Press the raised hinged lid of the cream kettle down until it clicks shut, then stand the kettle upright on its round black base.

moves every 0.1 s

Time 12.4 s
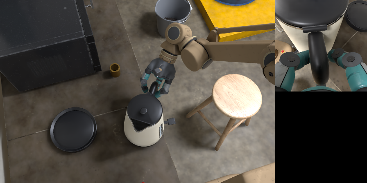C565 R520721355461568438439532573058t500477620i521512620m438536620e587620325

Rt500506500i493496503
Rt500506500i493496501
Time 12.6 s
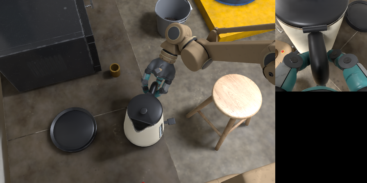C565 R520721355461568438439532573056t500479620i520511622m438536620e587620324

Rt500506500i493496499
Rt500506500
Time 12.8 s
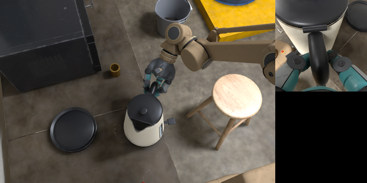C565 R520721355461568438439532573051t500483620i517510623m438536620e587620325

Rt500506499i496497498
Rt500506499
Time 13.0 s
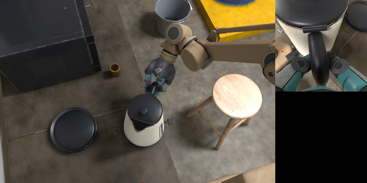C565 R520721355461568438439532573046t500487620i513508622m438536620e587620325

Rt500505498i498499499
Rt500501500
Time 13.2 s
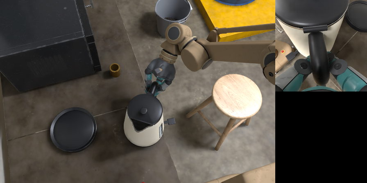C565 R520721355461568438439532573044t500489620i512507621m438536620e587620324

Rt500501499i502501501
Rt500510494i489494493m514492502
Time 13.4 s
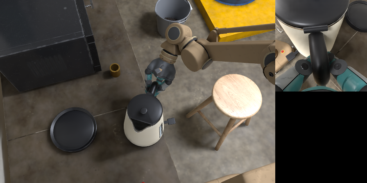C565 R520721355461568438439532573044t500488620i512507621m438536620e587620324

Rt500519486i478488481m528484501
Rt500522480i472484469m537479496
